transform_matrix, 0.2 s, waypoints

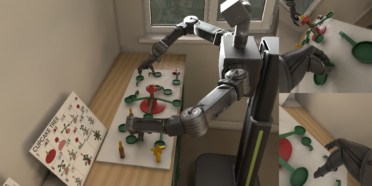R 562 -159 152, -2 0 -100, 100 6 -1, 80, tips 12 -7 104, 20 85 106, 5 85 105, -8 34 55, -18 33 50. L 516 298 43, 2 -1 -100, -5 100 -1, 14, tips 12 -26 105, 19 -52 106, 5 -53 105, -9 -36 47, -18 -35 43. Base. Camera 249 1221 991, 22 -79 -57, -97 -21 -8
right matrix: -0.063 0.998 -0.015 0.562 0.998 0.063 0.002 -0.159 0.003 -0.015 -1.000 0.152; gripper: 0.080; thumb: 0.012 -0.007 0.104; index: 0.020 0.085 0.106; middle: 0.005 0.085 0.105; ring: -0.008 0.034 0.055; little: -0.018 0.033 0.050
left matrix: -0.999 -0.047 0.021 0.516 -0.048 0.999 -0.008 0.298 -0.021 -0.009 -1.000 0.043; gripper: 0.014; thumb: 0.012 -0.026 0.105; index: 0.019 -0.052 0.106; middle: 0.005 -0.053 0.105; ring: -0.009 -0.036 0.047; little: -0.018 -0.035 0.043
base: 0.000 0.000 0.000

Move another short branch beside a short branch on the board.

right matrix: 0.202 0.979 0.000 0.604 0.979 -0.202 0.004 -0.113 0.004 -0.001 -1.000 0.109; thumb: 0.012 -0.007 0.105
left matrix: -0.999 -0.047 0.021 0.516 -0.047 0.999 -0.009 0.298 -0.021 -0.010 -1.000 0.051; gripper: 0.027; thumb: 0.013 -0.019 0.105; index: 0.019 -0.059 0.106; middle: 0.005 -0.059 0.105; ring: -0.009 -0.034 0.051; little: -0.018 -0.034 0.047
